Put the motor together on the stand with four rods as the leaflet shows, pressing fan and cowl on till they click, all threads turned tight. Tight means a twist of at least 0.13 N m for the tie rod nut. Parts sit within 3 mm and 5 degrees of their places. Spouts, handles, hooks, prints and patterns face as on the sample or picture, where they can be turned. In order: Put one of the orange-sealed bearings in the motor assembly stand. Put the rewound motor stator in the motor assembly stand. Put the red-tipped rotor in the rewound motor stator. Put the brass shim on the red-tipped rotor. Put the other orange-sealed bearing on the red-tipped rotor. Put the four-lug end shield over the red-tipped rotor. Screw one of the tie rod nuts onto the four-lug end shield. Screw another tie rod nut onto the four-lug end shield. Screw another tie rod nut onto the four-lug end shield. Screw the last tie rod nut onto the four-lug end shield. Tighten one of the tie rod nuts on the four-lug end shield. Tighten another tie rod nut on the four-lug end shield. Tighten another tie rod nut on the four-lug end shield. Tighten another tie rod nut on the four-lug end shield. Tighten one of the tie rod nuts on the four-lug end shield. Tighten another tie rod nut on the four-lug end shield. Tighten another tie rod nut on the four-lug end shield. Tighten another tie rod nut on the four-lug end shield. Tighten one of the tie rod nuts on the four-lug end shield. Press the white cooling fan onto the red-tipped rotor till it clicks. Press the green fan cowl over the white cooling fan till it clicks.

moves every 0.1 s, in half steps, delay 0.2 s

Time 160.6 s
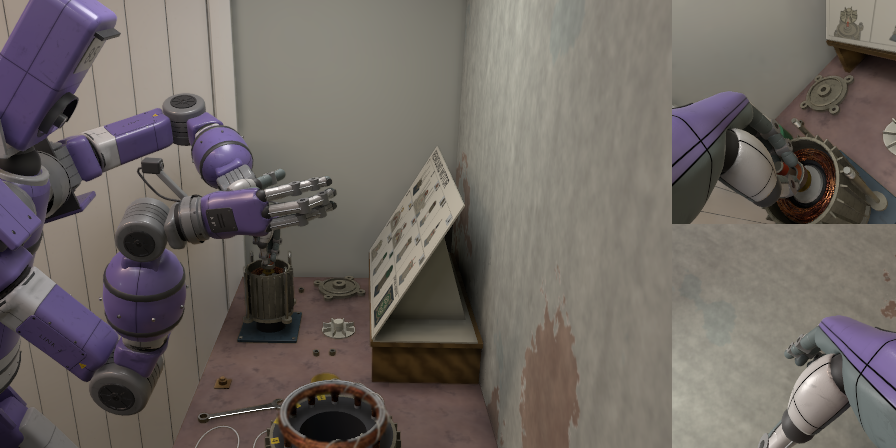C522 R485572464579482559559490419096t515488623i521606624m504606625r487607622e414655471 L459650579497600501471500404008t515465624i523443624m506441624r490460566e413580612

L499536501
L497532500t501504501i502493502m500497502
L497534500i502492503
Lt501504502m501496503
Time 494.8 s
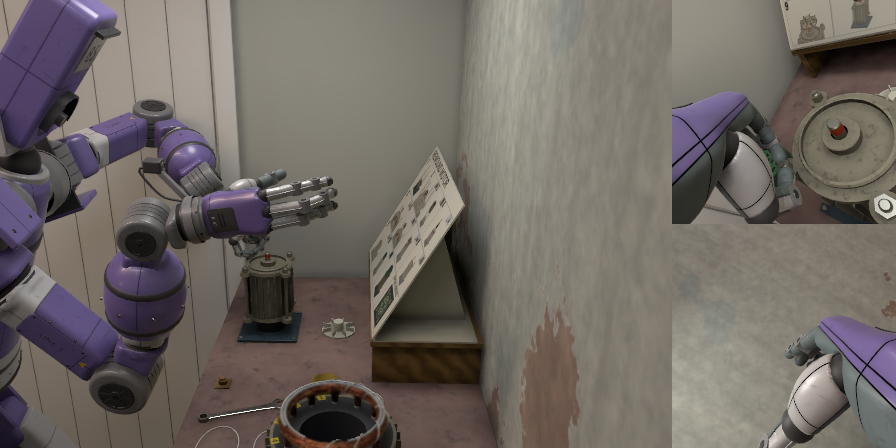C522 R485572464579482559559490420096t515488623i521606624m504606625r487607622e413655472 L448654591500600500430500429001t520466607i518443609m506455563r490457556e388586632

L504502499500532500500
L504502499500532500500
L503502497500524500500
hold
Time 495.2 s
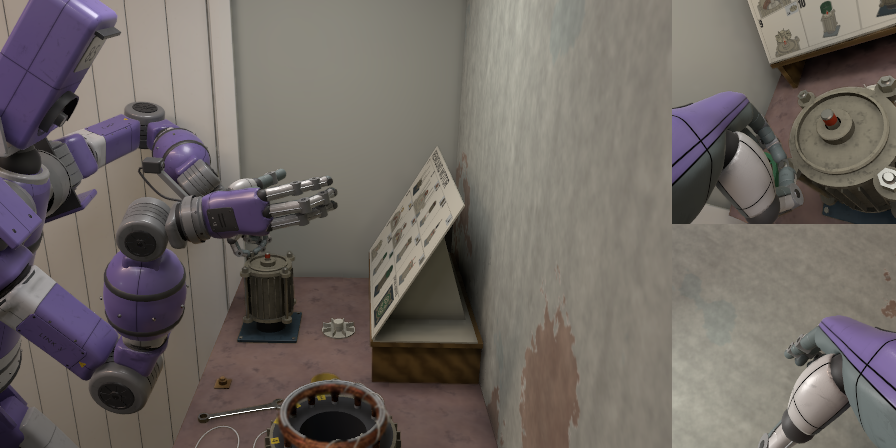C522 R485572464579482559559490420096t515488623i521606624m504606625r487607622e413655472 L448654591500600500416500445002t521466607i518442609m506455563r490457556e382588635

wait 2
L501500499t499482489i504519486
Lt499493496i502508495
L503500497500502500500t500501500i500499500
L503498497t500501500
L501488499t500502500i499498500
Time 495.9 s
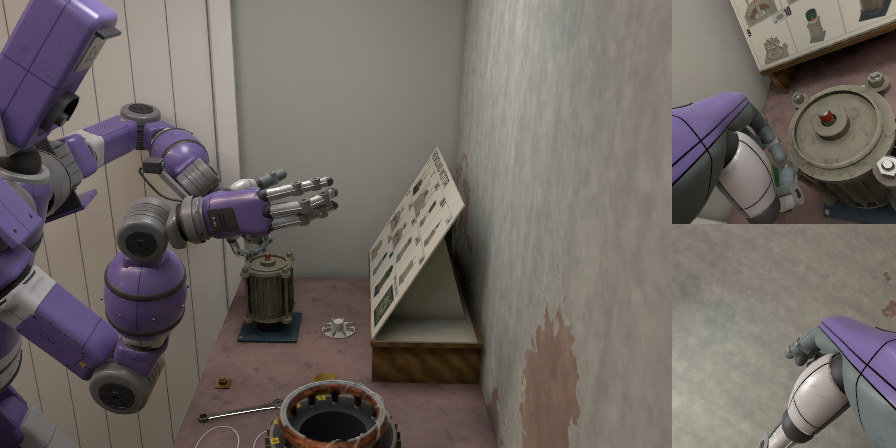C522 R485572464579483559559490420096t515488623i521606624m504606625r487607622e413655472 L448654591500600500413500451002t521466607i519443609m506455563r490457556e379589636

L499476501t500503500i499498500
L499460501t499505501i499494500m500500502r500501502
L500450500t498505500i499493499m500501505r500501505
L500456500t497502499m500500506r500503506
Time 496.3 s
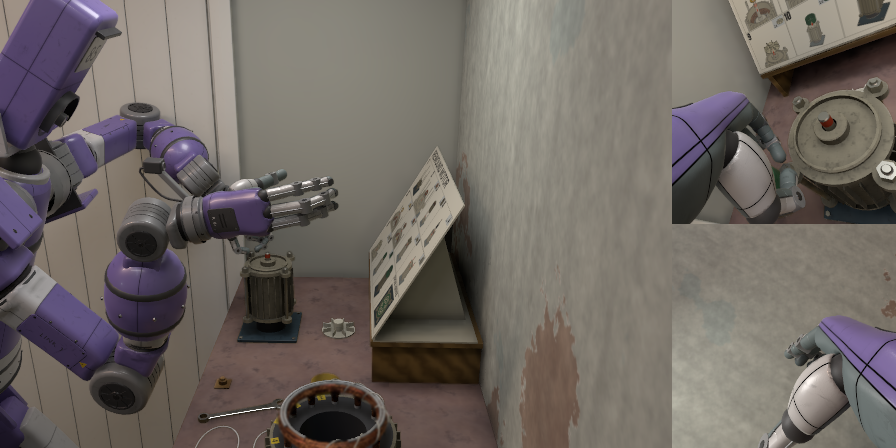C522 R485572464579482559559490420096t515488623i521606624m504606625r487607622e413655472 L449652591500600500412500452005t521468607i518440609m506455563r490457556e379588636

L500468500m500500506r500502506
L500486500m500500506r500501505
L500496500t499500500m500501505
L500500500r500500502
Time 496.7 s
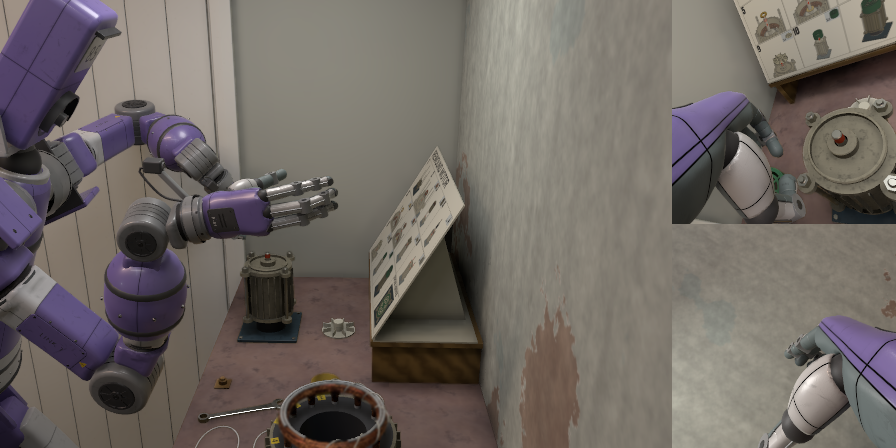C522 R485572464579482559559490420096t515488623i521606624m504606625r487607622e413655472 L448643591500600500412500452013t518472606i517434608m506456569r490460562e377586636

hold
hold
Lt500502504i500497506m500500504
Lt500513514i500485515m499496521
Lt500526518i502471517m498475543
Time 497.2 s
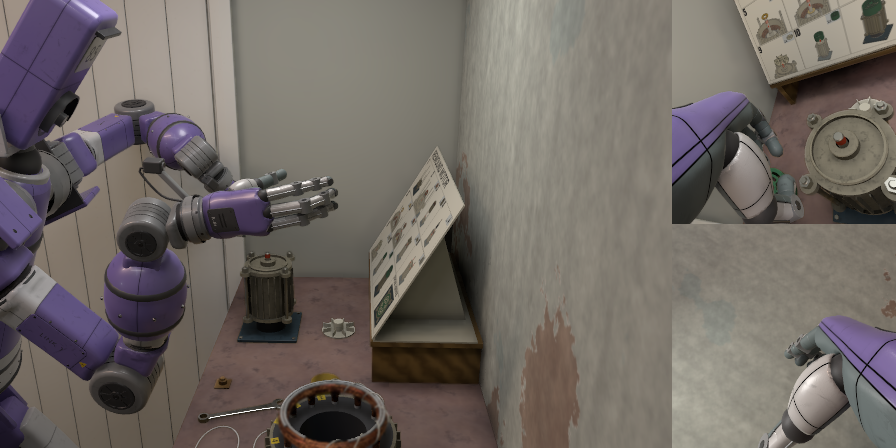C522 R485572464579482559559490420096t515488623i521606624m504606625r487607622e413655472 L448642591500600500412500452012t517472606i517433608m506457574r490460566e377586636

Lt499533512i505469509m499451544
Lt500526504i506478501m501443528
Lt498514499i505490498m502464508
Lt498506498m501481500
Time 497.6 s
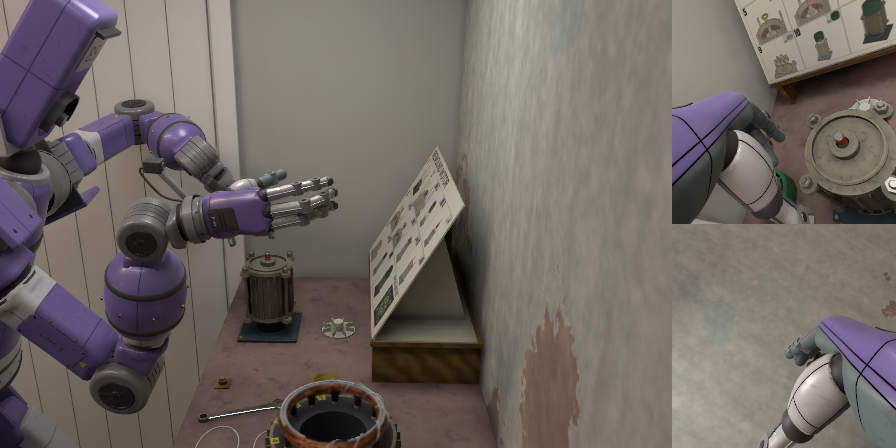C522 R485572464579482559559490420096t515488623i521606624m504606625r487607622e413655472 L448642591500600500412500452076t517502625i520401626m504423623r490460566e377586636

Lt498502499
hold
L501500499t500493501i500507501m500503500e500492497
L509502497500498500500t500487501i500513501m500510500
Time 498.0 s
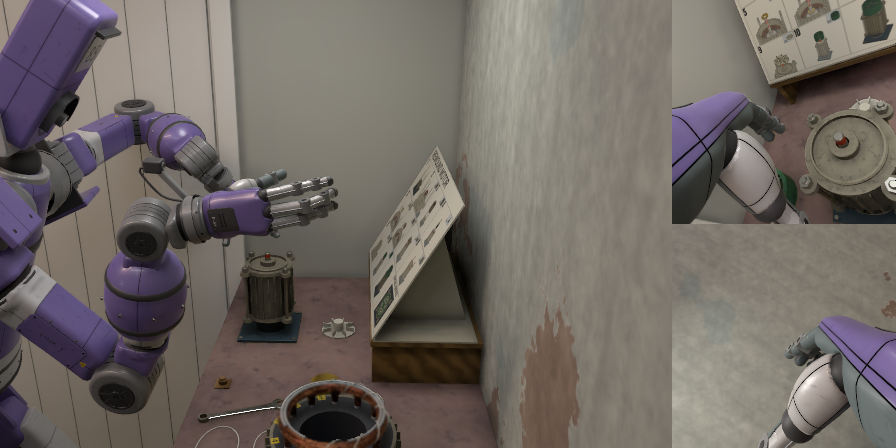C522 R485572464579482559559490420096t515488623i521606624m504606625r487607622e413655472 L448642591500600500412500452096t515512623i524394624m506394625r490460566e377586636

L520502495500492497500t500484501i500515501m500512500
L539504488499484496500t500487500i500513500m500512500
L554506482500478494500t500487500i500512500m500512500
L573508475500472492500t500486500i500512500m500512500e589474451
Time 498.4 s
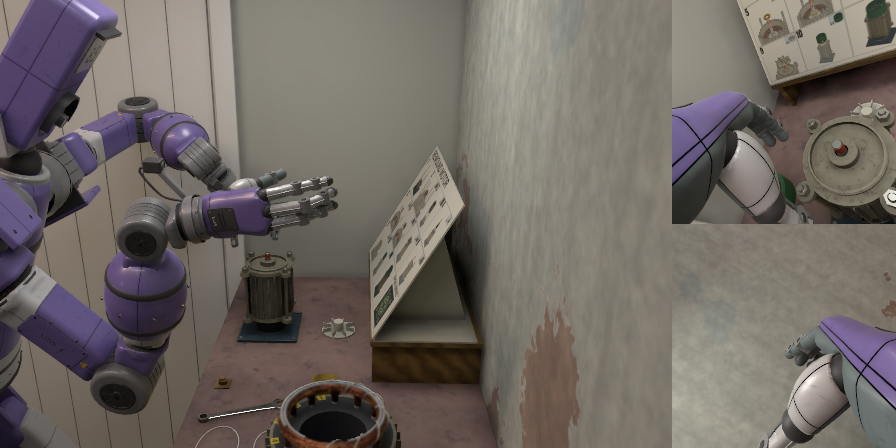C522 R485572464579482559558490419096t515488623i521606624m504606625r487607622e414655472 L452643590501600500414501448076t515497624i524409625m506405625r490460566e380584635

L588510471499466490500t500486500i500512500m500512500
L597512469499462490500i500505500m500512500
L600516466497460489500t504498500i500505500m500510500
L598526467497458489500t502499500i500503500m500505500
